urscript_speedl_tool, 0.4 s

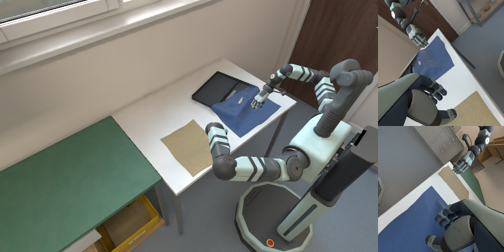R 425 1002 1012, -1 100 0, -83 -1 -56, 28, tips 12 19 104, 18 60 105, 3 60 105, -10 60 102. L 171 1004 763, -1 100 1, -58 0 -82, 28, tips 13 -19 104, 18 -60 105, 3 -60 105, -10 -60 102. Base. Camera 1875, -1 76 65, 100 1 0

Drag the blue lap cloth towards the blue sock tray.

speedl(in_tool([0.000, -0.001, 0.000, 0.00, 0.00, 0.00]), a=5) # right
rq_move(165) # right
set_thumb([0.000, 0.000, 0.000]) # right
set_index([0.000, 0.000, 0.000]) # right
set_middle([0.000, 0.000, 0.000]) # right
set_ring([0.000, 0.000, 0.000]) # right
speedl(in_tool([-0.001, 0.000, 0.000, 0.00, 0.00, 0.00]), a=5) # left
rq_move(165) # left
set_thumb([0.000, 0.000, 0.000]) # left
set_index([0.000, 0.000, 0.000]) # left
set_middle([0.000, 0.000, 0.000]) # left
set_ring([0.000, 0.000, 0.000]) # left
set_base([-0.035, -0.243, -0.098])
